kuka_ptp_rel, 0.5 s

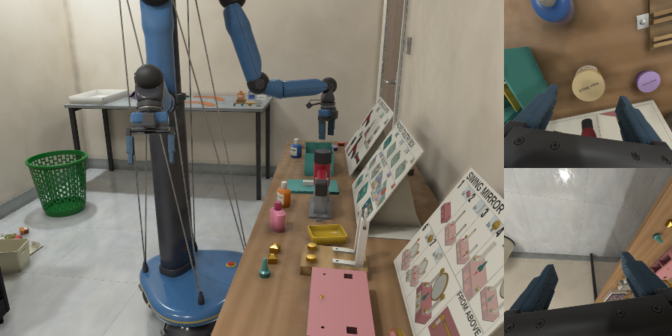R joints 52 -6 123 0 -92 -3, 325 -527 1012, 27 -34 -90, 76 65 -2, 94. L joints 43 11 82 0 -92 -44, 392 502 868, 0 0 -100, 3 100 0, 86. Torso joints 801. Base. Camera 1126 -1280 1336, -51 80 -31, 84 54 -1

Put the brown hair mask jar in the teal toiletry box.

R: PTP_REL {A1 -0.08, A2 -0.02, A3 0.05, A4 -0.06, A5 -0.02, A6 0.06}
L: PTP_REL {A1 0.11, A2 0.53, A3 -4.00, A4 0.01, A5 3.40, A6 0.33}
